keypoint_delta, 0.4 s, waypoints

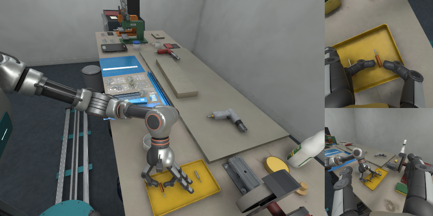R -20 268 14, 56 7 82, 83 -12 -55, 126, tips 0 -75 145, 23 74 147, 0 74 147, -23 74 147. L 39 547 218, 9 84 -54, -99 15 7, 16, tips 0 18 129, 23 -98 133, 0 -15 130, -23 -98 133. Camera 1459, 5 66 75, 100 -8 0

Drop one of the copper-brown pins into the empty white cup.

R500500501 L500504500513498499487502501t500494500i500496496m500508500r500496496
